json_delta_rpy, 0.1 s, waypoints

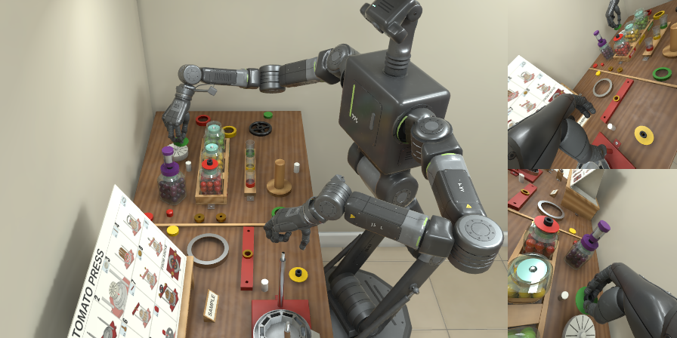R 521 -418 127, 1 -1 -100, 75 66 0, 9, tips 15 32 124, 24 56 126, 6 58 125, -10 41 57, -22 41 52. L 398 230 206, 0 -1 -100, -70 72 0, 60, tips 15 -9 124, 24 -85 125, 6 -85 125, -10 -40 66, -21 -39 59. Base. Camera 811 1061 1191, -28 -73 -63, -94 35 0

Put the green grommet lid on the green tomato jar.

{"right": {"position": {"x": -92.9, "y": -21.4, "z": 49.2}, "rotation": {"roll": 0.3, "pitch": 0.5, "yaw": 5.4}, "grip": 0.00, "thumb": {"thumb_x": 1.6, "thumb_y": 13.1, "thumb_z": -4.5}, "index": {"index_x": -1.7, "index_y": -7.6, "index_z": -2.7}, "middle": {"middle_x": -0.1, "middle_y": -6.5, "middle_z": -2.8}, "ring": {"ring_x": 0.1, "ring_y": 0.0, "ring_z": 0.1}, "little": {"little_x": 0.4, "little_y": -0.2, "little_z": 0.1}}, "left": {"position": {"x": 0.2, "y": 0.7, "z": -0.2}, "rotation": {"roll": 0.5, "pitch": 0.1, "yaw": 0.5}, "thumb": {"thumb_x": 0.0, "thumb_y": 0.1, "thumb_z": 0.0}, "index": {"index_x": 0.0, "index_y": -0.6, "index_z": 0.2}, "middle": {"middle_x": 0.0, "middle_y": 0.2, "middle_z": 0.0}, "ring": {"ring_x": -0.1, "ring_y": 0.3, "ring_z": -0.2}, "little": {"little_x": 0.6, "little_y": 0.5, "little_z": -0.4}}, "base": {"forward": 0.1, "left": 0.6, "turn_left": 0.0}}
